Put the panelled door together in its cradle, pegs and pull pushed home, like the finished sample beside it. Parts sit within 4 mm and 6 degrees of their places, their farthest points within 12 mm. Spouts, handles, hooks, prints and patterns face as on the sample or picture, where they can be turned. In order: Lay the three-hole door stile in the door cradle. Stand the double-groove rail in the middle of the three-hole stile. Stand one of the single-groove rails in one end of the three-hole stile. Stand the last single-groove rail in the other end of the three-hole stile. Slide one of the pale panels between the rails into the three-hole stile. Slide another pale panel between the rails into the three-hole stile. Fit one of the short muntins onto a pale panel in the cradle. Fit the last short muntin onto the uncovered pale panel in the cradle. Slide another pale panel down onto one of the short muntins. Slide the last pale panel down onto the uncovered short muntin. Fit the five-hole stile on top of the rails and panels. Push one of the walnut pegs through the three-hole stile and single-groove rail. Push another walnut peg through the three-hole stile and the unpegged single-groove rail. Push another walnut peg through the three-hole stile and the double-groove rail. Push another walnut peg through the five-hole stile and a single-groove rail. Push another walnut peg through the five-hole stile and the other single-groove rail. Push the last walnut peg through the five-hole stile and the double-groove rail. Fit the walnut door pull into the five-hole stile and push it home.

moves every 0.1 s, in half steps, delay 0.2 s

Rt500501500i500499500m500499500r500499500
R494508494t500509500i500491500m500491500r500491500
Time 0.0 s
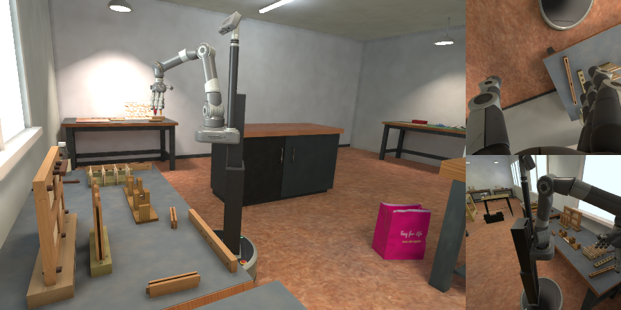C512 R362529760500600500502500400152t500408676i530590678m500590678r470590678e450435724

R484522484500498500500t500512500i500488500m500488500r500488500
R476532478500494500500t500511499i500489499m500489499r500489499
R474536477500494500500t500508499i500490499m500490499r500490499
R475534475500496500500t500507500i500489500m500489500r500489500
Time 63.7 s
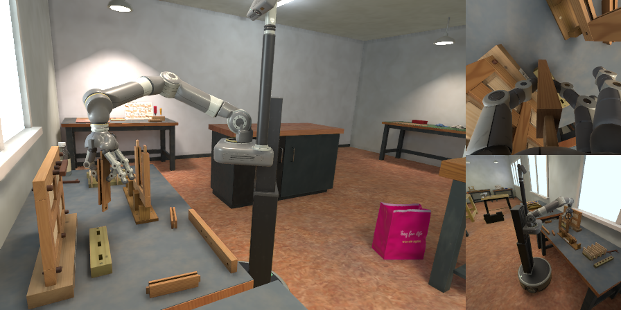C512 R378582502502600498599497485017t500480675i530597676m500520677r470603673e421492587

R460484578500538500500e504488559
R461484581500536500500e507488554
R461484581500536500500
R459484580500538500500
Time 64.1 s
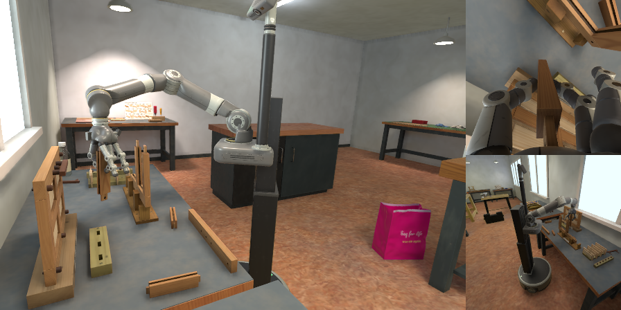C512 R369579520501600496590497457017t500480675i530595676m500519677r470599675e422489601

R459482580500538500500
R458484582500538500500
R458484582500536500500e511494542
R459484580499536502500e509496541
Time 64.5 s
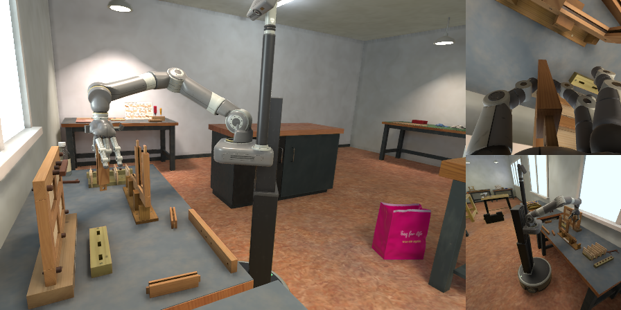C512 R361576536500600496576497435017t500480675i530595676m500520677r470598675e424485612

R462484579499538502500e509496537
R461482581500538500500
R460484578500536500500
R462486575499534502500
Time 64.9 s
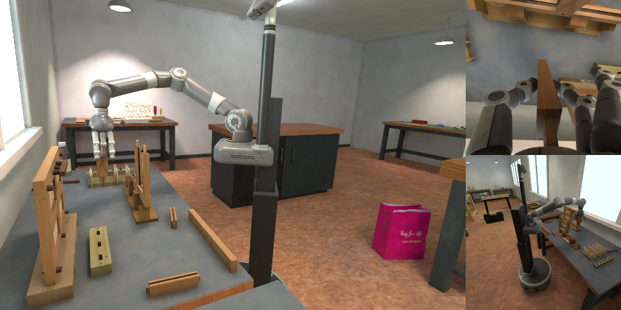C512 R351572556498600495551496414017t500480675i530595676m500520677r470598675e427484621

R467488564499530502500
R476490548500522500500
R486494529500514500500
R494498511
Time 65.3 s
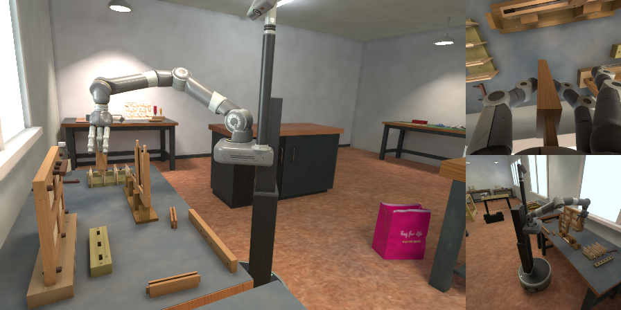C512 R343569571497600494530496405017t500480675i530595676m500519677r470598675e428484626

hold
hold
hold
hold
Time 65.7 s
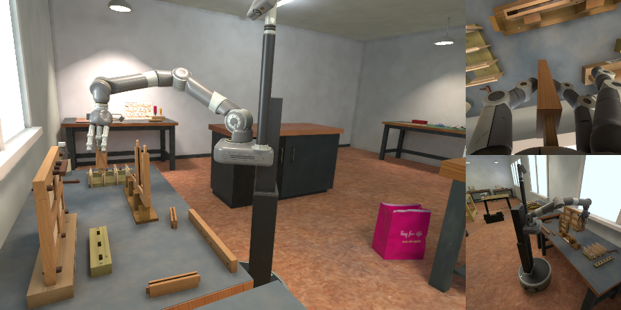C512 R341569574496600495524496403017t500480675i530595676m500519677r470598675e429484627

hold
R501500498
hold
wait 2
R502498501500520500500
